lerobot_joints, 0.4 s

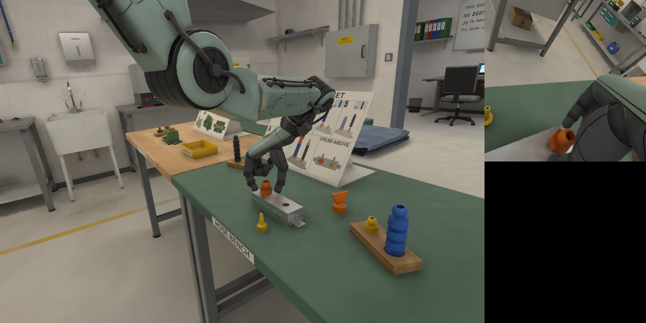R joints -4 26 58 34 -100 -114, 549 138 899, 0 0 -100, -50 87 0, 26, tips 19 25 149, 20 88 150, 8 52 89, -13 48 79. Torso joints 833. Camera 92 -330 1200, 60 73 -33, 75 -65 -8
{"j1.pos": -4.2, "j2.pos": 26.2, "j3.pos": 58.2, "j4.pos": 33.5, "j5.pos": -100.4, "j6.pos": -114.2, "grip.pos": 23, "thumb_x.pos": 19.1, "thumb_y.pos": 24.9, "thumb_z.pos": 148.6, "index_x.pos": 19.8, "index_y.pos": 87.8, "index_z.pos": 149.9, "middle_x.pos": 7.7, "middle_y.pos": 52.3, "middle_z.pos": 89.3, "ring_x.pos": -13.3, "ring_y.pos": 48.4, "ring_z.pos": 79.4, "t1.pos": 833.0}

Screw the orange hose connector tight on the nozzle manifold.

{"j1.pos": -4.6, "j2.pos": 27.4, "j3.pos": 56.1, "j4.pos": 32.7, "j5.pos": -101.2, "j6.pos": -116.8, "grip.pos": 19, "thumb_x.pos": 19.1, "thumb_y.pos": 28.9, "thumb_z.pos": 148.6, "index_x.pos": 19.8, "index_y.pos": 83.8, "index_z.pos": 149.9, "middle_x.pos": 7.7, "middle_y.pos": 52.7, "middle_z.pos": 89.4, "ring_x.pos": -13.2, "ring_y.pos": 48.5, "ring_z.pos": 79.3, "t1.pos": 833.0}
